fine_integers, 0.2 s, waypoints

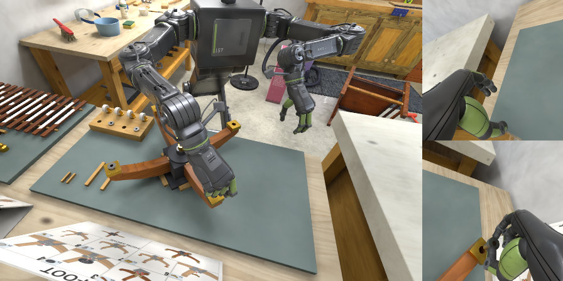R 682 -230 937, -1 1 -100, 86 51 0, 6, tips 17 34 106, 17 66 108, 6 45 63, -10 43 56, -22 42 51. L 501 101 943, 0 0 -100, -97 -26 0, 56, tips 15 -12 125, 24 -82 125, 7 -83 125, -10 -40 66, -21 -39 59. Base. Camera 922 -345 1385, -65 24 -72, 28 96 7
68175,-22999,93700,-15523,-27194,-54,644,1700,3400,10636,1739,6559,10832,605,4528,6316,-1030,4278,5617,-2208,4204,5082,50118,10113,94300,-24890,19137,61,5563,1536,-1166,12463,2393,-8200,12534,671,-8258,12525,-1018,-4018,6564,-2124,-3921,5930,0,0,0

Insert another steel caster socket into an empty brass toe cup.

68003,-23254,93167,-15418,-27014,-435,0,1970,6040,8574,2548,3247,8308,608,4449,6379,-1064,4223,5604,-2170,4205,5069,50107,10114,94307,-24884,19134,62,5569,1532,-1178,12464,2387,-8281,12534,667,-8265,12521,-1025,-4007,6562,-2152,-3923,5868,11,-29,-5
